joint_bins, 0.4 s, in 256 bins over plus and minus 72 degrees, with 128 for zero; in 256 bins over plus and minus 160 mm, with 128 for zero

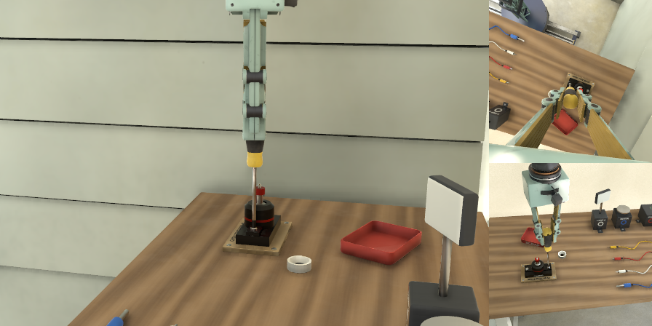R joints 33 36 99 0 45 44, 690 -425 1055, 1 0 -100, 98 22 1, 30. Torso joints 161. Camera -237 -620 1234, 94 21 -25, 22 -98 0

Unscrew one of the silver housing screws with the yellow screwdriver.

128 128 128 128 128 66 31 128
